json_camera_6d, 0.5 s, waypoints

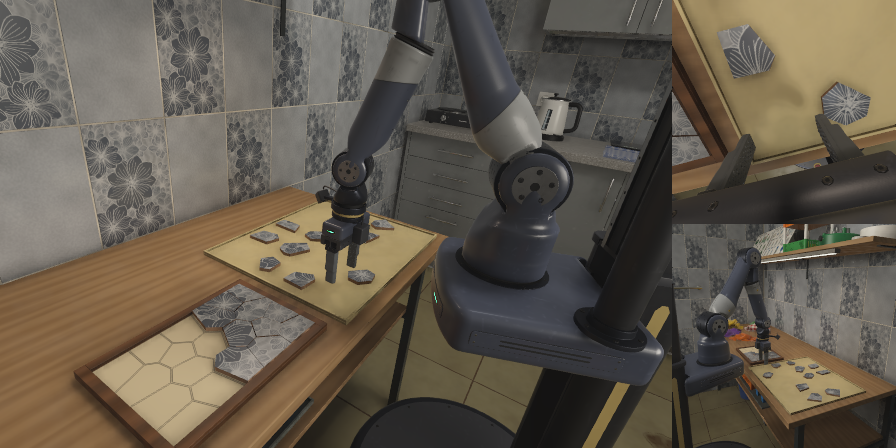R 12 95 793, -9 91 41, 55 -30 78, 72. Base. Camera 479, 8 -91 -41
{"arm": {"position": [0.012, 0.095, 0.793], "rotation": [-0.830, -0.296, 0.473, 0.550, -0.296, 0.781], "gripper": 0.072}, "base": [0.000, 0.000, 0.000]}

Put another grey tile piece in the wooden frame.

{"arm": {"position": [0.061, 0.099, 0.870], "rotation": [-0.786, -0.315, 0.531, 0.612, -0.276, 0.741], "gripper": 0.072}, "base": [0.000, 0.000, 0.000]}
